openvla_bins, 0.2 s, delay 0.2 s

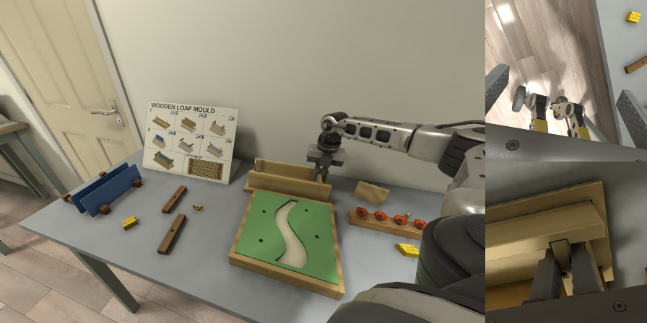R 278 58 645, 0 84 55, 96 16 -25, 11. L -440 117 129, 2 59 80, 71 -57 40, 110. Base. Head -34 33. Camera 1318, 0 -84 -55

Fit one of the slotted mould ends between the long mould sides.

128 128 128 128 128 128 1 128 128 128 128 128 128 255 128 128 128 128 128
